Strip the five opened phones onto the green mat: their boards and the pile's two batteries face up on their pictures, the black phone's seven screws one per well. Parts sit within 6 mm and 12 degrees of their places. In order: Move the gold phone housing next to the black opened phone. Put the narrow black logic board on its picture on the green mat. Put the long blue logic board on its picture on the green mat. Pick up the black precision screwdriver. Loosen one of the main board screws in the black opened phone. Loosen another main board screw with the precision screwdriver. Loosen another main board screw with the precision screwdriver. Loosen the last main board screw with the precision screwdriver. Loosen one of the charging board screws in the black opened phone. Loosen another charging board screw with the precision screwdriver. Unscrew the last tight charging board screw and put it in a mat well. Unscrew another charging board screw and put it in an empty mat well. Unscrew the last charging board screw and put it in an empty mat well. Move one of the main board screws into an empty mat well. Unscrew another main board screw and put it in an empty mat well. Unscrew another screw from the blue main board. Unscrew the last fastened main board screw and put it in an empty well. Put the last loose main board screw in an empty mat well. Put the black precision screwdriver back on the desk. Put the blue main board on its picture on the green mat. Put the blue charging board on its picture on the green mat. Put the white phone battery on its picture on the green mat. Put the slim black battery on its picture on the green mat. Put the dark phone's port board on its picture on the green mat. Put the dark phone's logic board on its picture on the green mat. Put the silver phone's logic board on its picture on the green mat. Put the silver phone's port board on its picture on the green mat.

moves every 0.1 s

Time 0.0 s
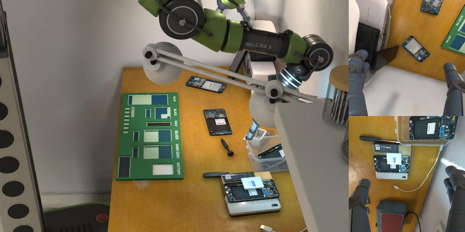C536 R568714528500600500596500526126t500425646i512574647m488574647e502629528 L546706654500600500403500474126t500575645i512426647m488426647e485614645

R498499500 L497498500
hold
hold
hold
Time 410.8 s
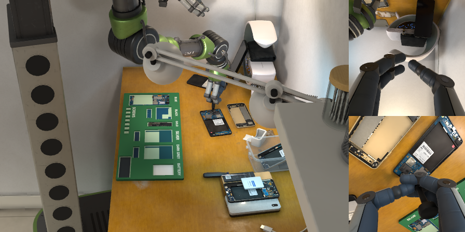C536 R535754619494599488450486415000t500504625i512498628m488503628e474662554 L524689662576564491508504600004t500511646i512490647m488490647e394654653

R496502500500480500500
R494502502500461501500
R491502502500442501500
R489501501501432501500
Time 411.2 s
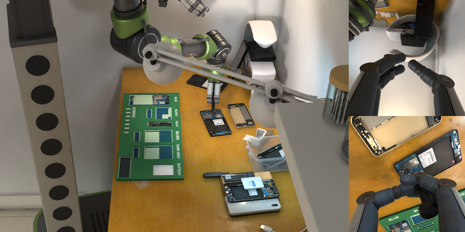C536 R534754620499599485491485402000t500504625i512498628m488503628e475662555 L524689662576564491508504600004t500511646i512490647m488490647e394654653

R488501499501426501500
R488501496501424501500
R489501494501423501500
R490501491501423501500
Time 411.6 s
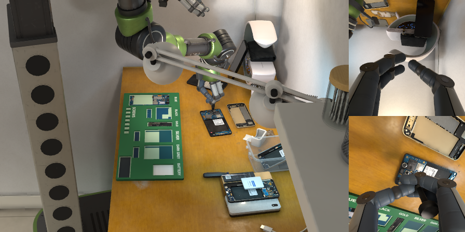C536 R531754618511599490570485430000t500504625i512498628m488503628e478661558 L524689662576564491508504600004t500511646i512490647m488490647e394654653

R492501489501423502500
R495501488500423502500
R497501488499423502500
R500501488499423501500
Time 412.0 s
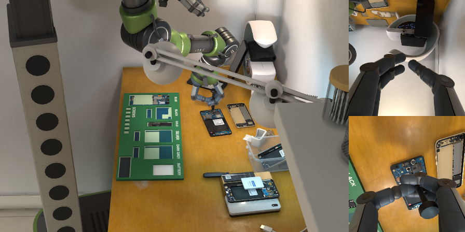C536 R529754615514599502598485511000t500504625i512498628m488503628e482660561 L524689662576564491508504600004t500511646i512490647m488490647e394654653

R502501488499423501500
R505501488499423501500
R507501490499423501500
R509501492499423500500
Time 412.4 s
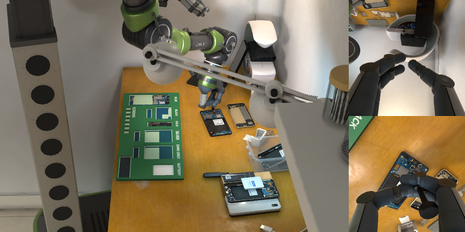C536 R531754612507599513553485584000t500504625i512498628m488503628e482660563 L524689662576564491508504600004t500511646i512490647m488490647e394654653

R510501495498423500500
R510501498498423499500
R510501500498423499500
R509501502499423499500
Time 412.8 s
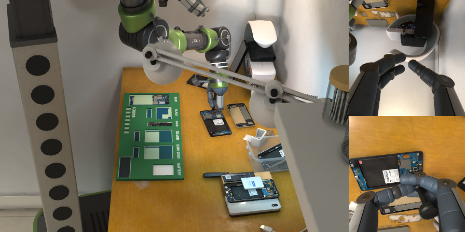C536 R535754612495599514468485594000t500504625i512498628m488503628e480660562 L524689662576564491508504600004t500511646i512490647m488490647e394654653

R508501505499423499500
R507501507499423499500
R506501509499423499500
R504501510500423499500
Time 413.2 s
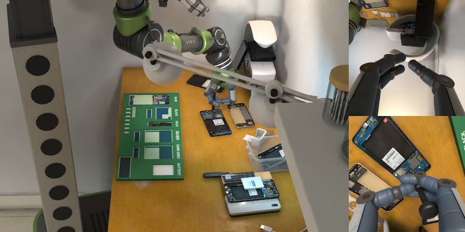C536 R537753615486599504407485534000t500504625i512498628m488503628e477661559 L524689662576564491508504600004t500511646i512490647m488490647e394654653

R501501510500425499500
R499501509501430499500
R498501508501438499500
R497501505501458498500
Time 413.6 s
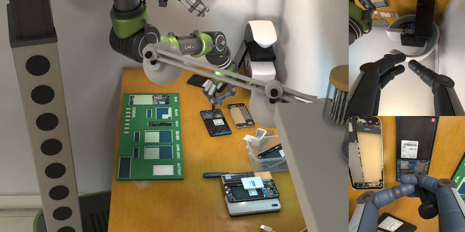C536 R537754618487599493411485458000t500504625i512498628m488503628e475662556 L524689662576564491508504600004t500511646i512490647m488490647e394654653

R497501501501478499500
R497500499501492499500
R498498499
R499496499
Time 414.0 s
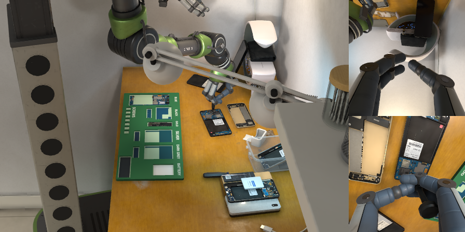C536 R536753618489599492416486447000t500504625i512498628m488503628e474662554 L524689662576564491508504600004t500511646i512490647m488490647e394654653

R500495499
hold
hold
R499499500
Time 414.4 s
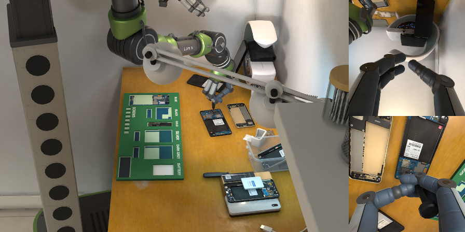C536 R537752618489599492416487447000t500504625i512498628m488503628e473662554 L524689662576564491508504600004t500511646i512490647m488490647e394654653

hold
hold
R500499497500520500500
R501499494500540500500
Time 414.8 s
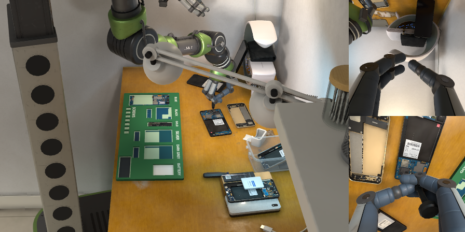C536 R537752617488599494411486456000t500504625i512498628m488503628e473662554 L524689662576564491508504600004t500511646i512490647m488490647e394654653

R501499491500558500500
R501499490500567500500
R499499490500573499500
R498499491500576499500
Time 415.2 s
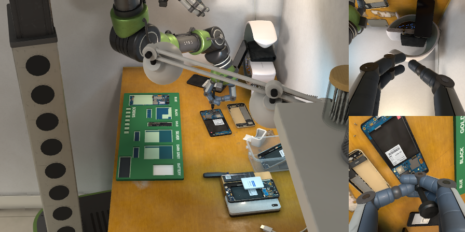C536 R536752614486599504406486531000t500504625i512498628m488503628e475662556 L524689662576564491508504600004t500511646i512490647m488490647e394654653

R496499491499576499500
R494499493499576500500
R492499494499576500500
R490500495500576500500
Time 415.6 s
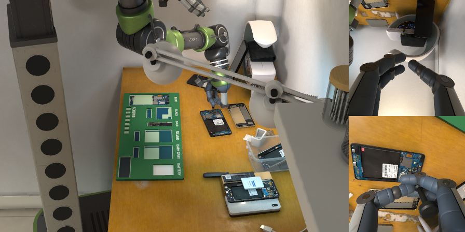C536 R535752612495599513465486593000t500504625i512498628m488503628e479661561 L524689662576564491508504600004t500511646i512490647m488490647e394654653

R489500497500576500500
R489500499500576500500
R490499502500576501500
R490499504500576501500
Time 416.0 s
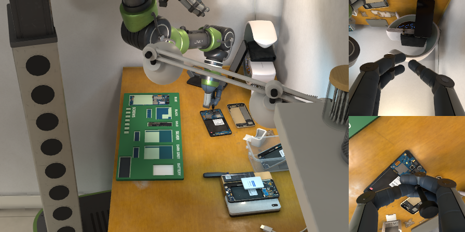C536 R531752612507599512551486585000t500504625i512498628m488503628e482660563 L524689662576564491508504600004t500511646i512490647m488490647e394654653

R492499506500576501500
R493499507500576501500
R496499508500576501500
R497499509500576501500
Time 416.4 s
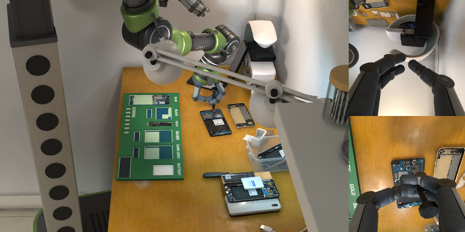C536 R530752615514599502598486514000t500504625i512498628m488503628e482660562 L525689662576564491508504600004t500511646i512490647m488490647e394654653

R499499510500577500500
R501500509501577500500
R504499508501577500500
R505499506501576500500
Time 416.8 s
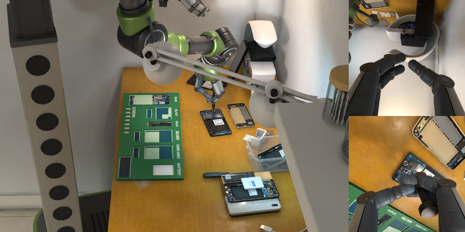C536 R531752618510599490572486432000t500504625i512498628m488503628e479661558 L524689662576564491508504600004t500511646i512490647m488490647e394654653

R507499505501576500500
R508500503501576499500
R509499501501573499500
R508499500501568499500
